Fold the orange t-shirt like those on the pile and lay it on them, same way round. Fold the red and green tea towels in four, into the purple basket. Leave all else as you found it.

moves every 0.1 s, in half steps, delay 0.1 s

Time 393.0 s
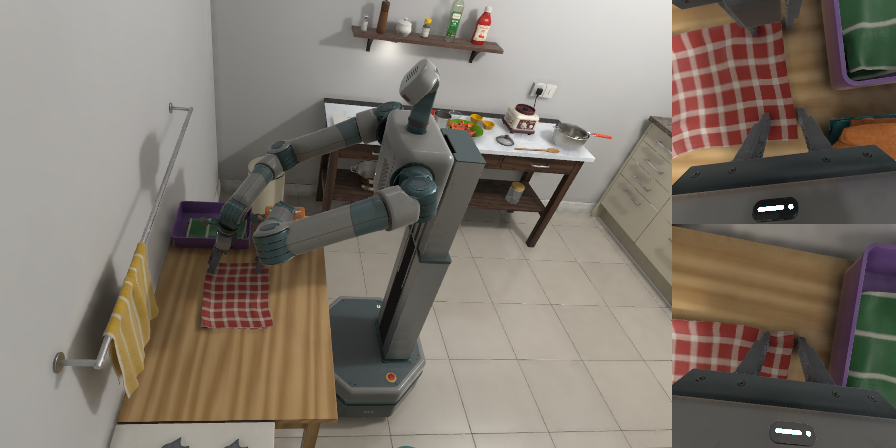C541 R426811533470595494489503599052e482735614 L467811538470595494489503599052e487711466

R500504500 L500504500
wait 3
R500504500500500500497 L500504500500500502497
hold
L502504498500500500497
R502504500500500500497
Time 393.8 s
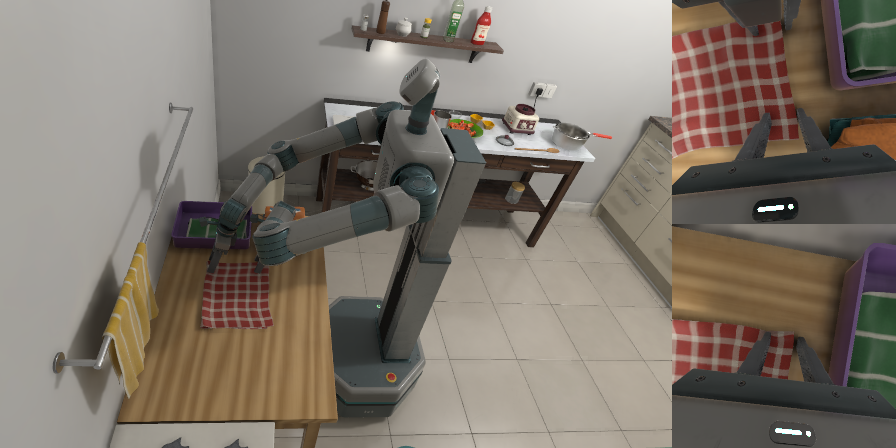C541 R426811533470595494489503599049e482735613 L467811538470595494489503599049e487711466

R502504498 L502504498500500500497
R502504498500500500497
L502504498500500500497
R502504498500500500497 L501504496
L501504496500500500497
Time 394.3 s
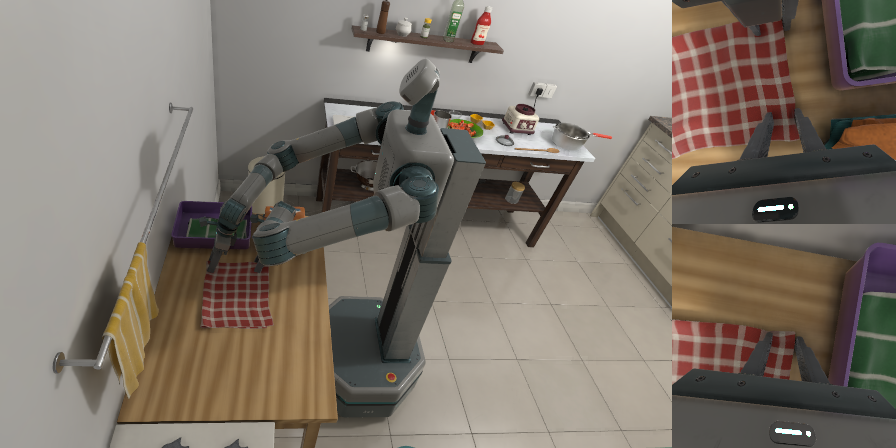C541 R426811533470595493489504599043e482735613 L467811537470595493489504599040e487711466

R502504498500500500497
L502504498500500500497
R502504498500500500497 L501506496
L501504496500500500497
R502504498500500500497
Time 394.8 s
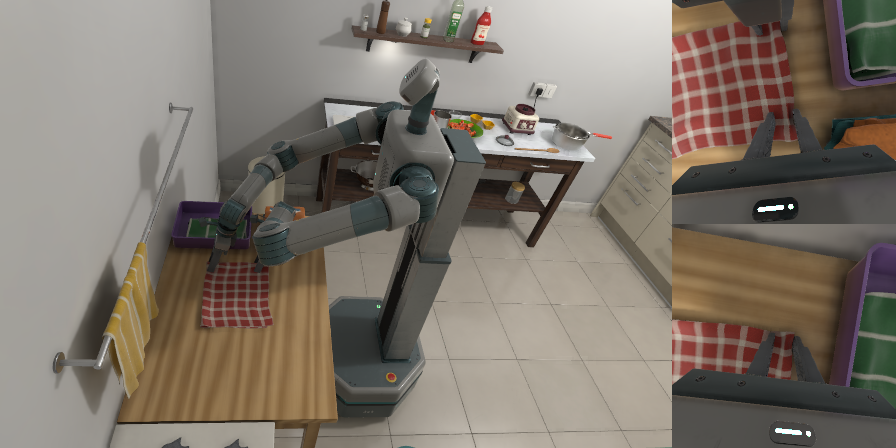C541 R426811532470595493489504599034e482735613 L467811537470595493489504599034e487711465

L502504498500500500497
R502504498500500500497 L503506495
L502506498498500500497
R502504498500500500497 L503506495
L504504497498500498497
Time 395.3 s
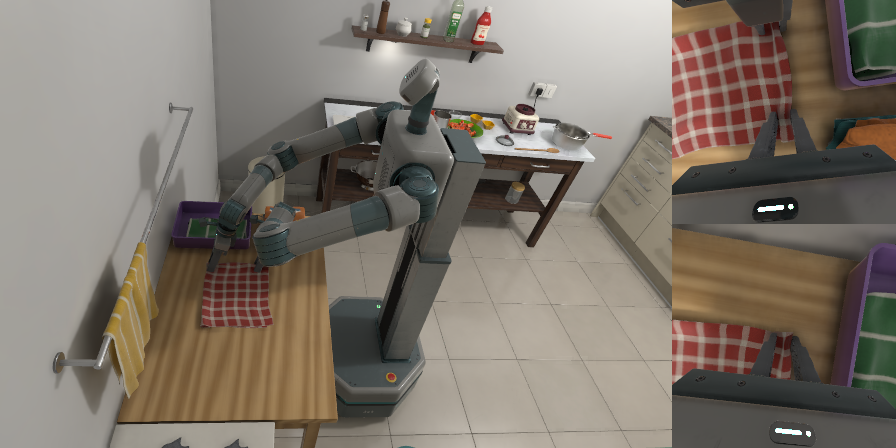C541 R426811532470595492489505599028e482735613 L467811536469595492489505599025e487711465

R502504498500500500497 L503504495
R504504497 L502506498500500498497
R504504497500500500497 L503506495
R504504497498500500500 L502506498500500500497
R502506498498500500497 L503504495
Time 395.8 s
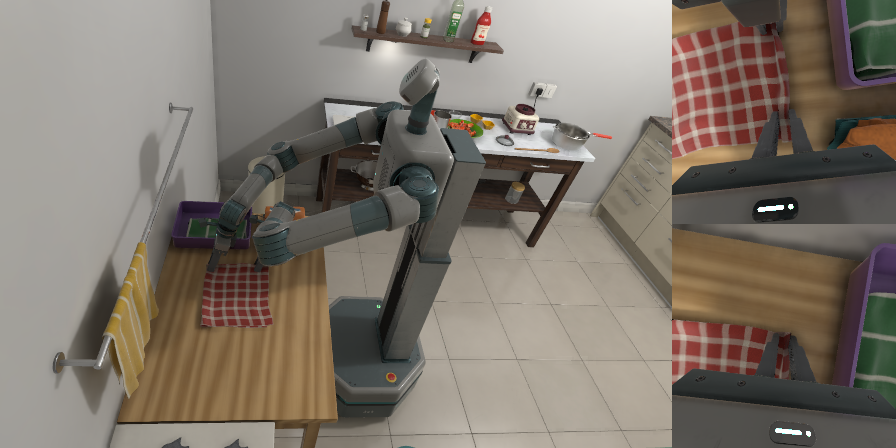C541 R426811531470595492489505599019e482735612 L467811535470595491489506599019e487710465

R502506498 L504506497498500500497
R502504498500500500497 L503506495
L501506496498500500497
R502506498498500498497
R504506497 L503506495498500498500
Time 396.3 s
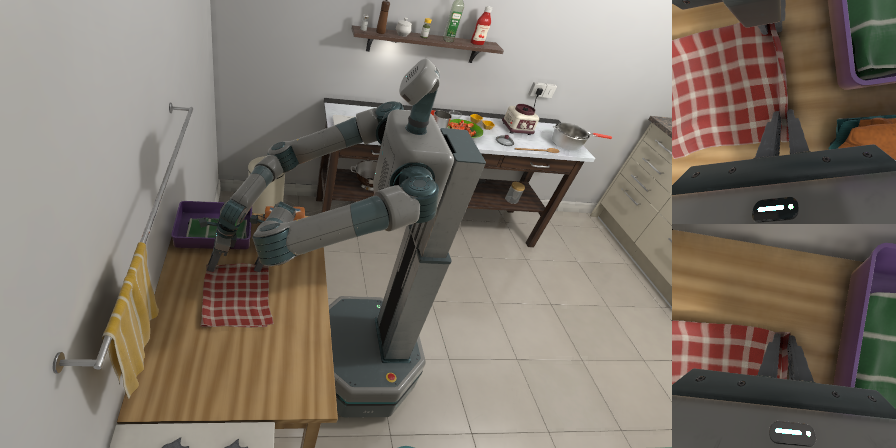C541 R426811530470595491489506599015e482735612 L467811535470595491489506599013e487711465

R504504497
R503506495 L503504495
L503506493
R503504495
R503504495 L503504493
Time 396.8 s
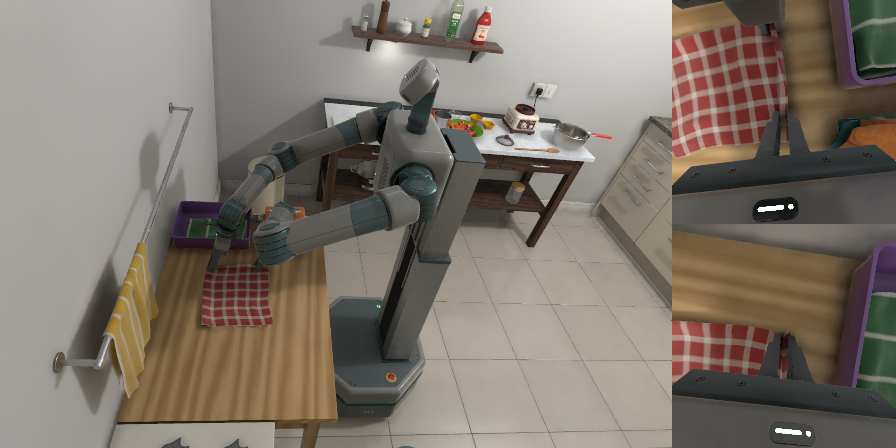C541 R426811530470595490489507599014e482735612 L467811535470595490489507599013e487710465

R503504495
R503504495 L503506493
hold
R501504496
R501506496 L503506495
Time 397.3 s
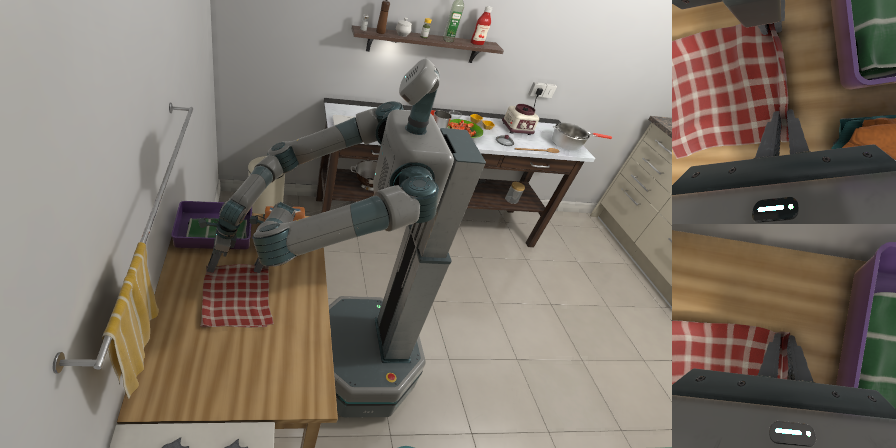C541 R426811529470595490489507599014e482735612 L467811534470595490489507599013e487710464

R503504495 L503506493
hold
hold
hold
hold
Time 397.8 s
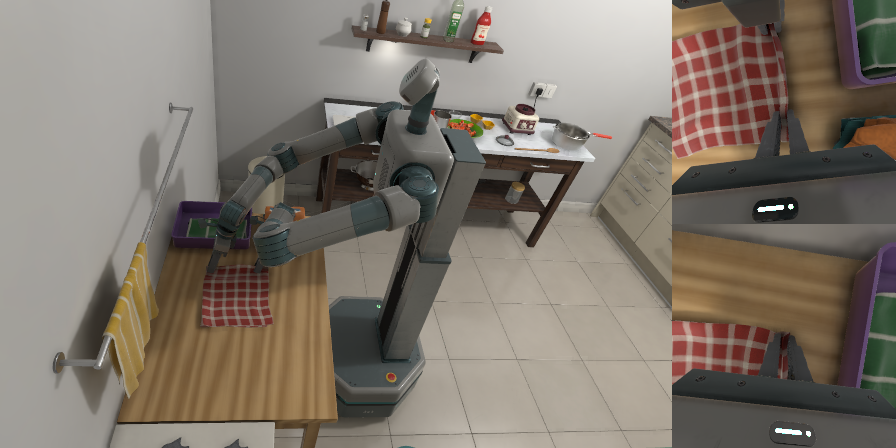C541 R426811529470595490489507599014e482735611 L467811533470595490490507599013e488710464

R502504500500500500493 L504506497498498500494
R502504500500500500493 L504504497498498500494
R502504500 L504504497500500500494
R504502499 L504504497500500498494
L504504497500500498495
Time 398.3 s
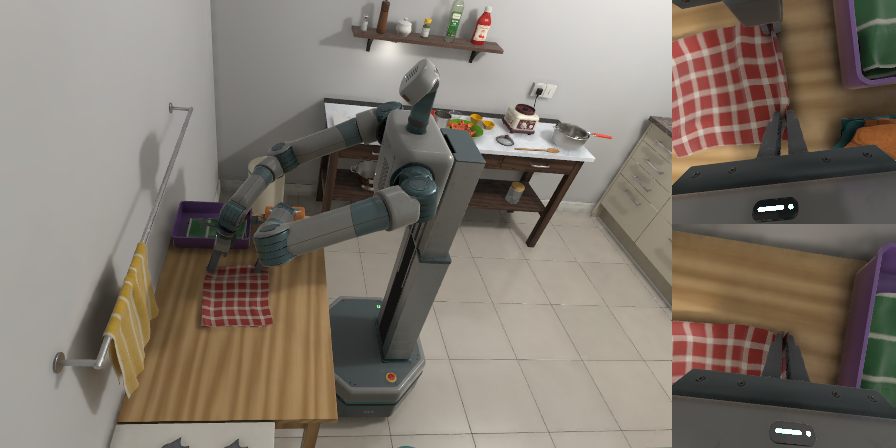C541 R426811529470595490489507599008e482735611 L467811533470595490489507599010e488710464

hold
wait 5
R502494502 L504494499
R502484502 L502484498
R502466500 L502466498
R504452497 L502452498
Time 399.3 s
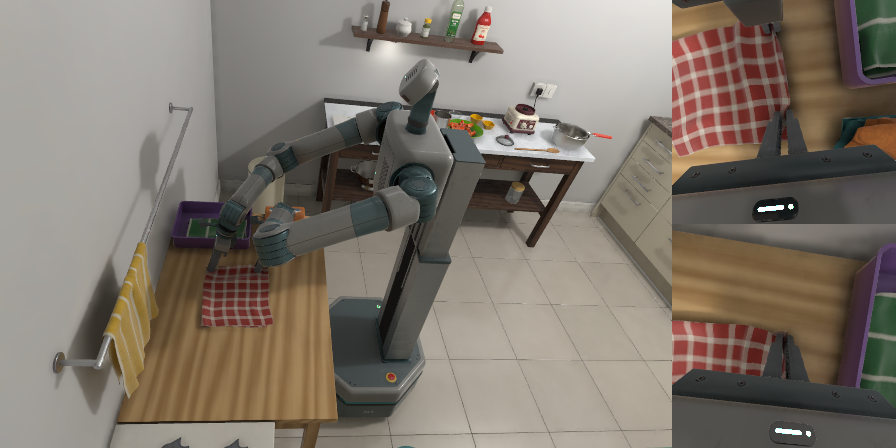C541 R426811529470595490489507599006e482735612 L468811533470595489489508599010e488710464

R504442497 L504442497500500502500
R504440497 L501440496e498460488
R503440495498500502500 L501440496501502504500e499456484
R503442493 L501442494503502504500
R502440491498500502500 L503442493503500504500
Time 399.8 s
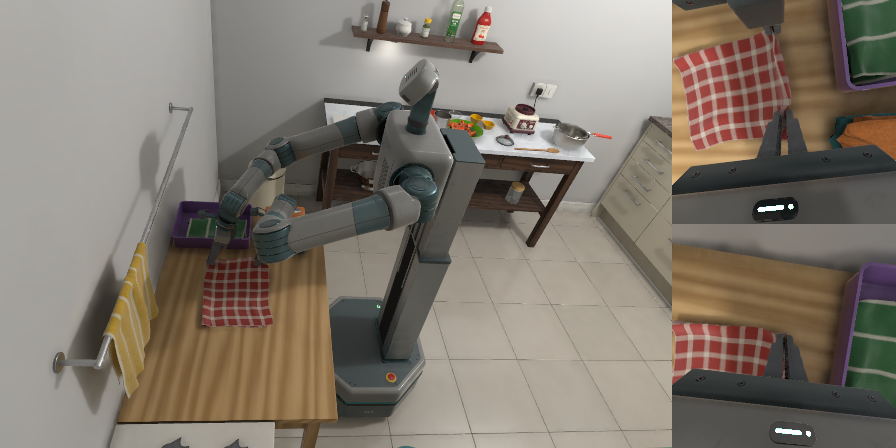C541 R426800528470595490489507599005e480730613 L467800532469595490489507599010e487702461

R504440491498500502500 L502442489503500505500
R506442489 L504442489503500505500
R504442489498500502500 L505442487503500505500
R503442485498500502500 L505444485503500505500e510460478
R505444485498500502500 L505446485501500506500e509462476
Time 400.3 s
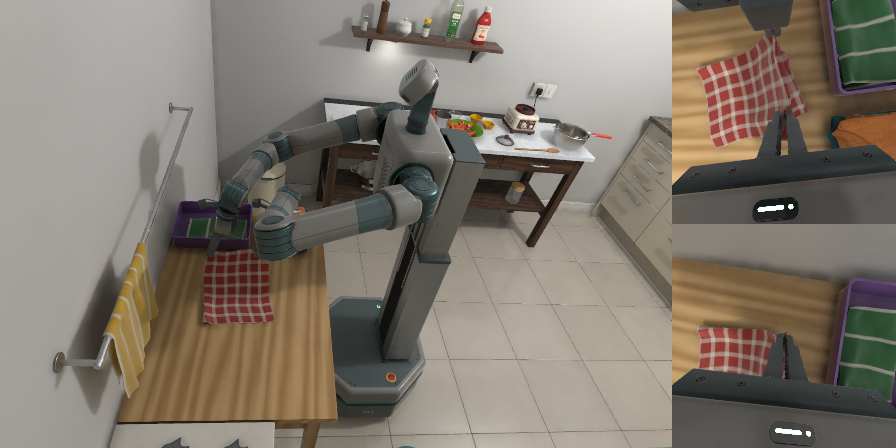C541 R427788525468594489489508599005e478725613 L468787529466594493489504599010e489695455

R503452487498500502500 L503452487e508466480
R504464489 L504464491501500504500
R503478495 L503478495
hold
hold
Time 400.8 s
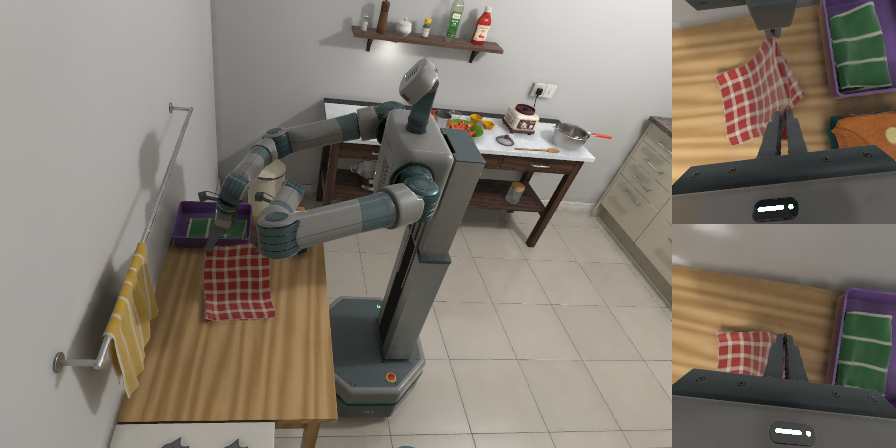C541 R427779522467594488489509599005e476720611 L468779527463593494489502599010e491689451

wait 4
L503498504
hold
hold
hold
R501502504 L501500506
R500506510 L500504510
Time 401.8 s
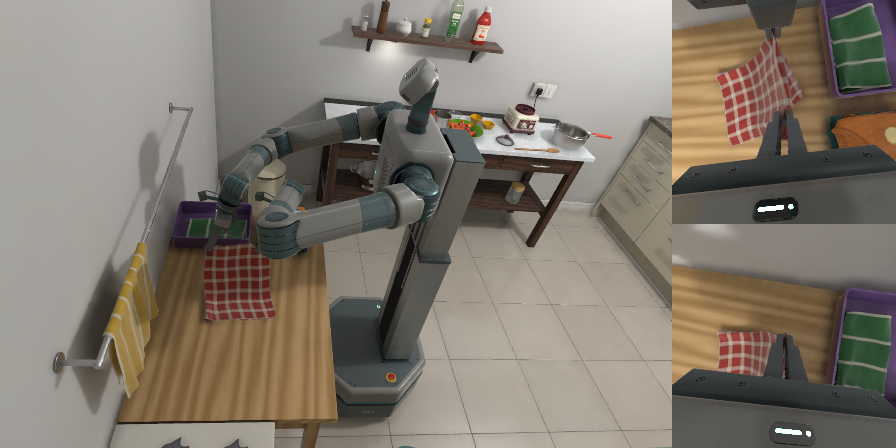C541 R427778522467594488489509599005e476720611 L468778527463593494489502599010e491689451

R497514517498500500500 L499510516498500498500
R497520523 L499516523
R497526525498500498500 L498520527497500496500
R496530528 L496522528
R495532526498498498500 L495524526498500498500
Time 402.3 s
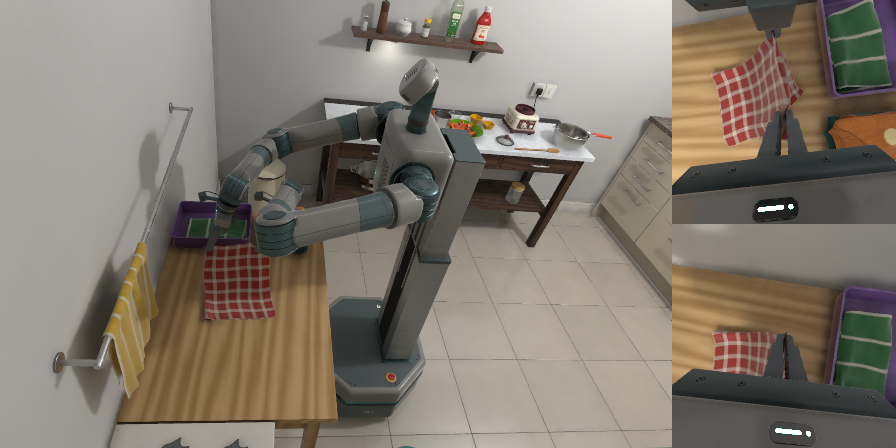C541 R426782525467594487489510599005e477722614 L468781530464593493489503599010e489691455

R495534524 L494528522498498498500
R494534522498498498500 L496530519
R494536520 L495530517498500498500e490516529
R494538518 L495530515
R495538515500500498500 L495532513498500498500
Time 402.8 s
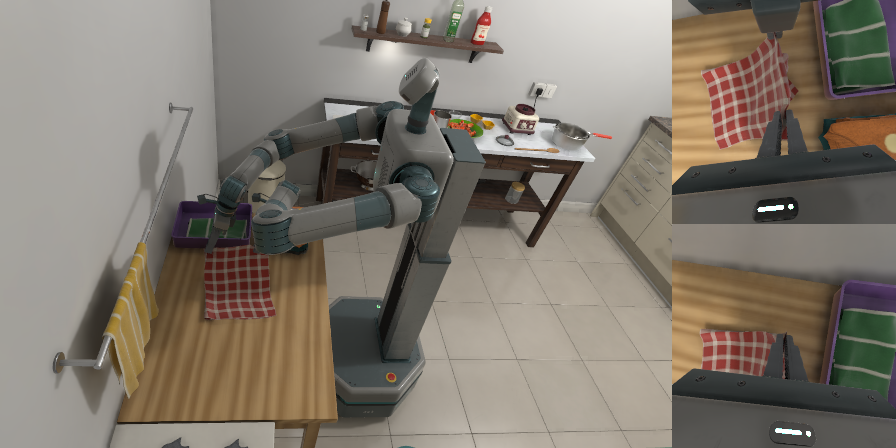C541 R425789530469594486488511599005e478726619 L466787534465593491488505599010e486695461

R495538513 L497532513
R495538513498500498500 L496534511498500498500
R496540511 L496536509
R494540511 L496536509500500498500
R496540509 L498536509500500498500
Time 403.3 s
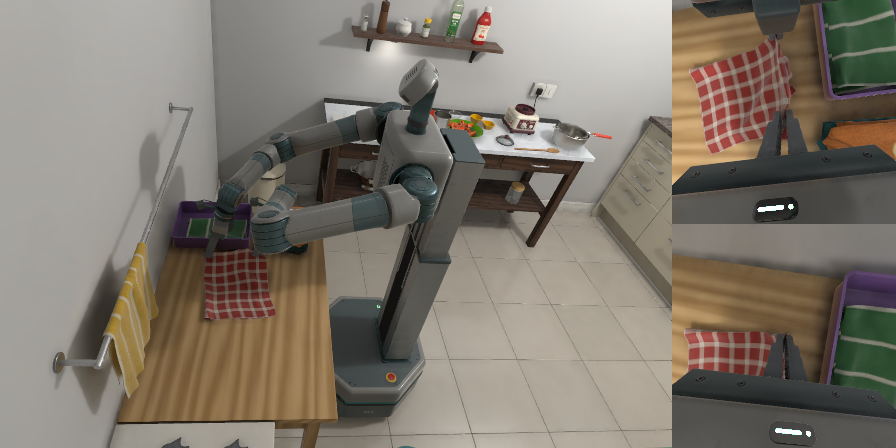C541 R423799533470594485488512599005e480731620 L464796537466594490488507599010e485701466

R496540509 L495534507500500498500
R497538507 L497532507
R499534506500500500500 L497530505500500498500
R501528504 L499524504e500514508
R501520504 L499518504e499508506
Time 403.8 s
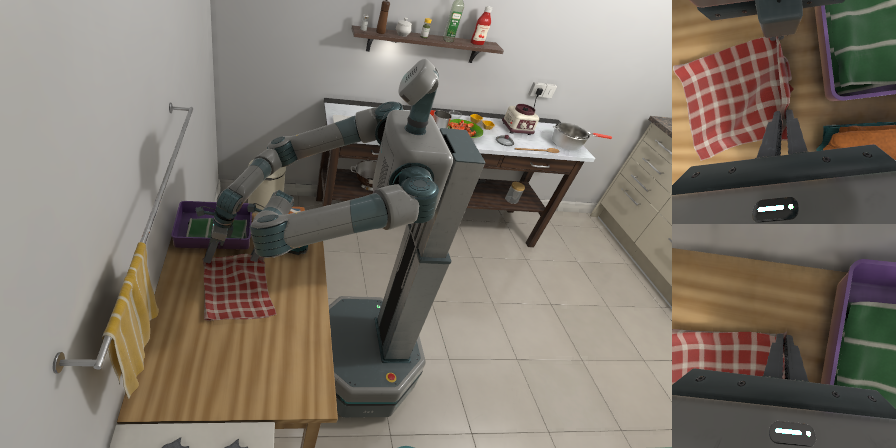C541 R422807535470594485488512599005e481734620 L463803538468594489488507599010e485705468

R500512502
hold
hold
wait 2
L502498500
L502498498
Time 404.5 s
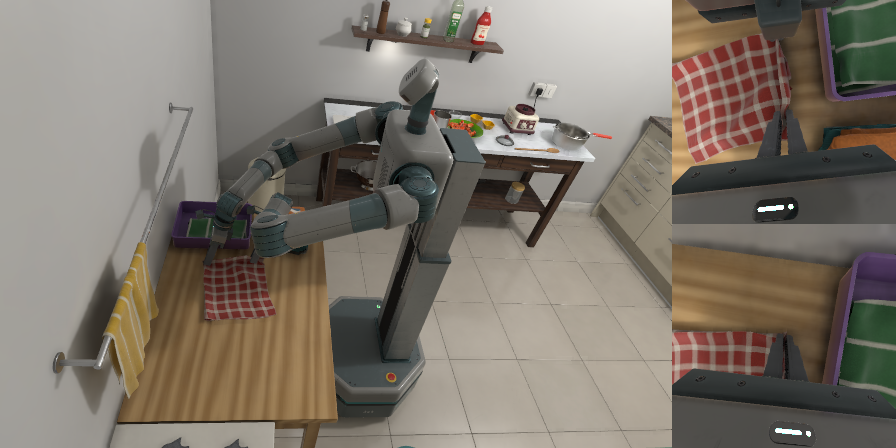C541 R422810535470594485488512599005e482736620 L463805539468594490488507599010e485706469

hold
hold
hold
L502498500500500500530
hold
hold
